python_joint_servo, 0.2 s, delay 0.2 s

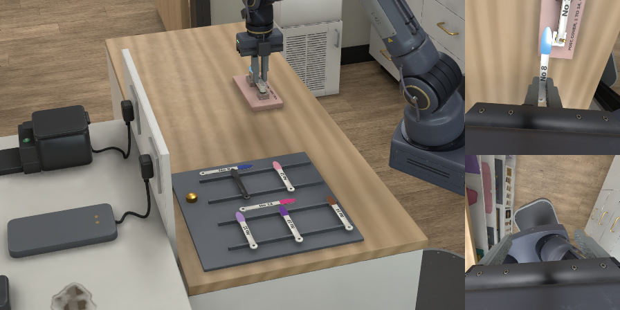R joints -30 -13 4 114 -16 90 53, 252 -169 281, 0 0 -100, -31 -95 0, 110. L joints -2 28 -9 89 -18 62 -30, 495 286 117, 0 0 -100, -54 -84 0, 11. Torso joints 495. Base. Camera -666 1672 1000, 57 -63 -53, -75 -66 -2
right.servo_j([-0.528, -0.223, 0.062, 1.986, -0.272, 1.577, 0.925])
right.gripper.move(0.110)
left.servo_j([-0.039, 0.491, -0.158, 1.561, -0.314, 1.081, -0.528])
left.gripper.move(0.011)
torso.move(0.495)
base.move(0.000, 0.000, 0.000)

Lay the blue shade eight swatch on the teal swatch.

right.servo_j([-0.528, -0.224, 0.062, 1.987, -0.271, 1.577, 0.925])
left.servo_j([-0.145, 0.690, -0.127, 1.325, -0.294, 1.160, -0.408])
left.gripper.move(0.008)
